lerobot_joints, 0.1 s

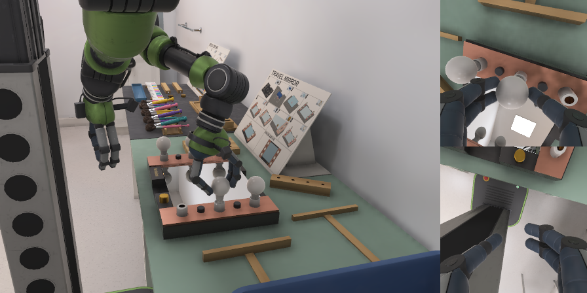R joints -96 -53 124 16 -33 156, 55 -123 173, 0 0 -100, 34 -94 0, 31, tips 0 -24 145, 12 23 146, -12 23 146. L joints -59 15 63 24 -88 66, 307 -181 107, 25 4 -97, -95 -17 -26, 38, tips 0 27 145, 12 -28 146, -12 -28 147. Torso joints 837. Base. Camera 90 -908 505, 27 89 -37, 96 -28 3
{"right_j1.pos": -96.0, "right_j2.pos": -53.1, "right_j3.pos": 124.1, "right_j4.pos": 15.8, "right_j5.pos": -33.1, "right_j6.pos": 155.9, "right_grip.pos": 24, "right_thumb_x.pos": 0.0, "right_thumb_y.pos": -24.4, "right_thumb_z.pos": 145.1, "right_index_x.pos": 11.5, "right_index_y.pos": 23.4, "right_index_z.pos": 146.3, "right_middle_x.pos": -11.5, "right_middle_y.pos": 23.3, "right_middle_z.pos": 146.2, "left_j1.pos": -59.2, "left_j2.pos": 15.2, "left_j3.pos": 63.4, "left_j4.pos": 23.5, "left_j5.pos": -88.0, "left_j6.pos": 66.2, "left_grip.pos": 30, "left_thumb_x.pos": 0.0, "left_thumb_y.pos": 27.1, "left_thumb_z.pos": 145.1, "left_index_x.pos": 11.5, "left_index_y.pos": -27.6, "left_index_z.pos": 146.4, "left_middle_x.pos": -11.5, "left_middle_y.pos": -28.0, "left_middle_z.pos": 146.7, "t1.pos": 836.7, "forward.pos": 0.0, "left.pos": 0.0, "turn_left.pos": 0.0}

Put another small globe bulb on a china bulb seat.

{"right_j1.pos": -96.0, "right_j2.pos": -53.1, "right_j3.pos": 124.1, "right_j4.pos": 15.8, "right_j5.pos": -33.1, "right_j6.pos": 155.9, "right_grip.pos": 24, "right_thumb_x.pos": 0.0, "right_thumb_y.pos": -24.5, "right_thumb_z.pos": 145.1, "right_index_x.pos": 11.5, "right_index_y.pos": 24.2, "right_index_z.pos": 146.2, "right_middle_x.pos": -11.5, "right_middle_y.pos": 23.1, "right_middle_z.pos": 146.1, "left_j1.pos": -59.2, "left_j2.pos": 15.4, "left_j3.pos": 62.4, "left_j4.pos": 23.6, "left_j5.pos": -87.3, "left_j6.pos": 65.8, "left_grip.pos": 18, "left_thumb_x.pos": 0.0, "left_thumb_y.pos": 17.0, "left_thumb_z.pos": 142.2, "left_index_x.pos": 11.5, "left_index_y.pos": -20.4, "left_index_z.pos": 145.1, "left_middle_x.pos": -11.5, "left_middle_y.pos": -19.1, "left_middle_z.pos": 144.7, "t1.pos": 836.7, "forward.pos": 0.0, "left.pos": -0.1, "turn_left.pos": 0.0}
